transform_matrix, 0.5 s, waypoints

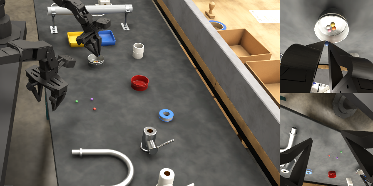R 314 -226 131, 0 1 -100, -70 71 0, 66. L 505 185 59, 40 -27 -88, 55 84 0, 8. Camera 385 -1267 977, 17 78 -61, 99 -14 9
right matrix: -0.714 -0.700 0.004 0.314 -0.700 0.714 0.008 -0.226 -0.009 0.003 -1.000 0.131; gripper: 0.066
left matrix: -0.732 0.550 0.402 0.505 0.482 0.835 -0.266 0.185 -0.482 -0.001 -0.876 0.059; gripper: 0.008

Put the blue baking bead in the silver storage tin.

right matrix: -0.711 -0.703 0.000 0.314 -0.703 0.711 0.001 -0.226 -0.001 0.001 -1.000 0.131
left matrix: -0.735 0.531 0.421 0.511 0.457 0.847 -0.271 0.196 -0.501 -0.007 -0.866 0.032; gripper: 0.004
